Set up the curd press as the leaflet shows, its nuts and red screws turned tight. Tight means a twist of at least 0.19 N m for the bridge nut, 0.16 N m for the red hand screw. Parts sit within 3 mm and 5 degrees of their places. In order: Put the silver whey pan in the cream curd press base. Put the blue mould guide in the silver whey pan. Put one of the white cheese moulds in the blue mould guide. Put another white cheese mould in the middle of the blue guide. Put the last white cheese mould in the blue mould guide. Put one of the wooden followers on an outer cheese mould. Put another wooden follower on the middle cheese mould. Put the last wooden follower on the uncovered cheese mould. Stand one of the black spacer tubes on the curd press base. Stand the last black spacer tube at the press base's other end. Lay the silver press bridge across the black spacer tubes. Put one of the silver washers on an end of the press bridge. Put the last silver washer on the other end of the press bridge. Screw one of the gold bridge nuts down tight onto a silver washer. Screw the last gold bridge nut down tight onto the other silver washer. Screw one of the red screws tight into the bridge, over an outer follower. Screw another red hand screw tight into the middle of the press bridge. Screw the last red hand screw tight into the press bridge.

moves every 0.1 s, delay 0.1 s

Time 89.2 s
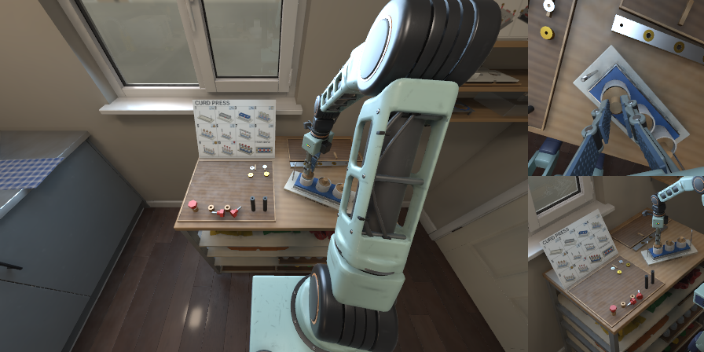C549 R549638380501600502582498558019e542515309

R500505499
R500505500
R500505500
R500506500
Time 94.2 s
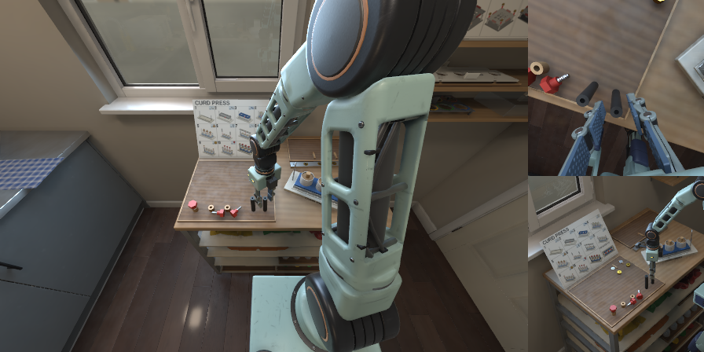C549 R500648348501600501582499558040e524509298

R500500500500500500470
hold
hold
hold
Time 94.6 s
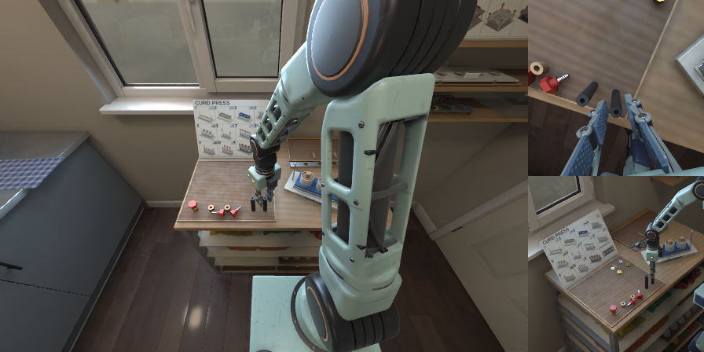C549 R500648348501600501582499558024e524509298

hold
hold
R500500500500500500492
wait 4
R500488500
R500474500
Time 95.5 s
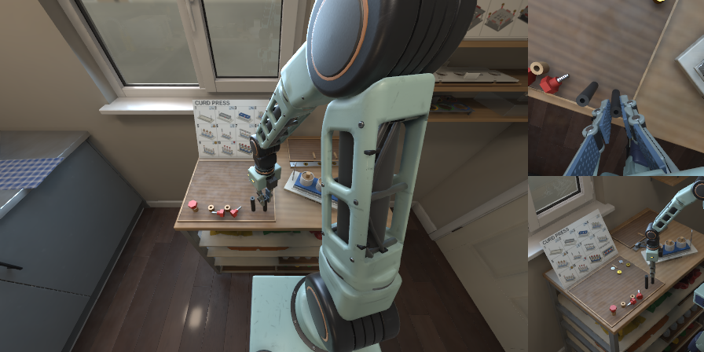C549 R500648348501600501582499558017e524509298

R501460499
R504453500
R515455502
R529462503
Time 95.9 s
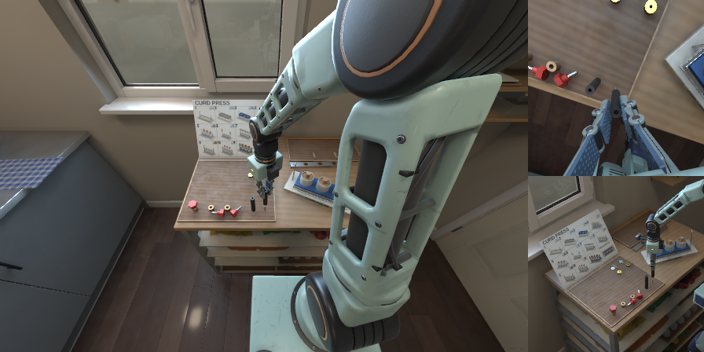C549 R501632348500600502582499558017e527504286

R540470505
R546476505
R548481505
R549484505
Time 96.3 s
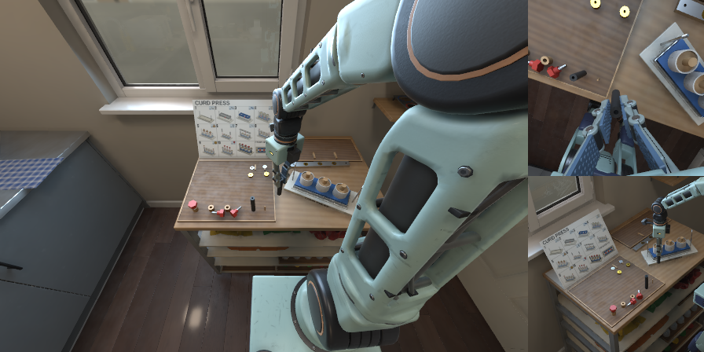C549 R517618350500600501582500558017e531501276

R550485505
R549486505
R549486505
R550487505
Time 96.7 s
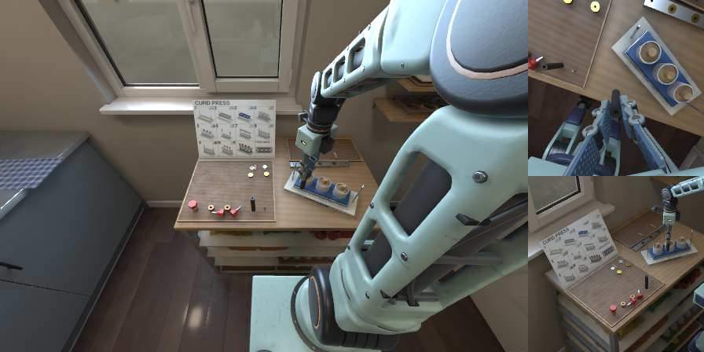C549 R538611352500600501582500558017e534501273

R550489505
R550490505
R551492505
R552494505500500500500
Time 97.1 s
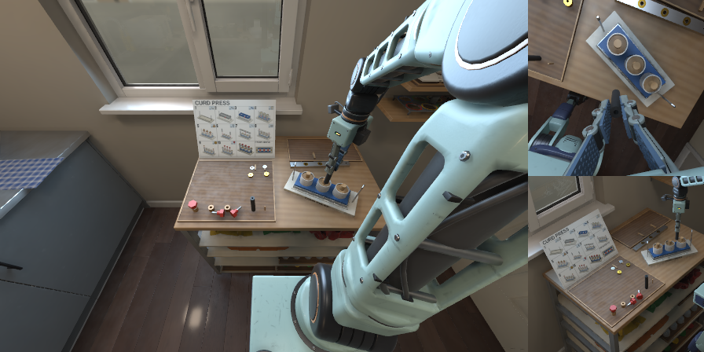C549 R563605354500600501582499558017e539502277

R551497506
R550499506
R549502505500500499500
R543505504
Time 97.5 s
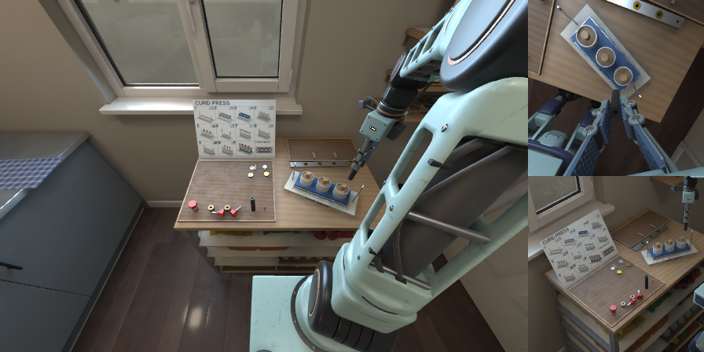C549 R583604356499600501582500558017e544504283

R528509502
R513511501
R503508501
hold
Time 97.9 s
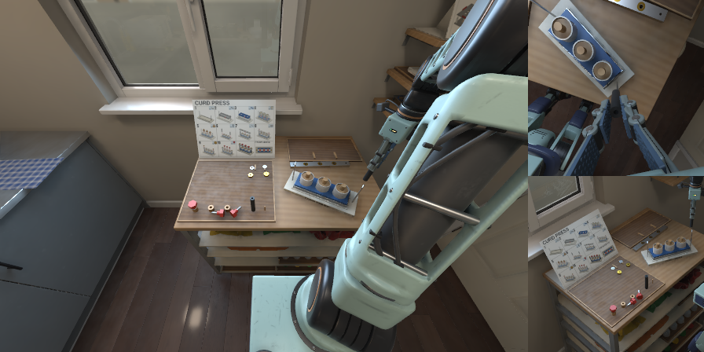C549 R596608357500600500581500558017e549507289

R500500500
hold
hold
hold
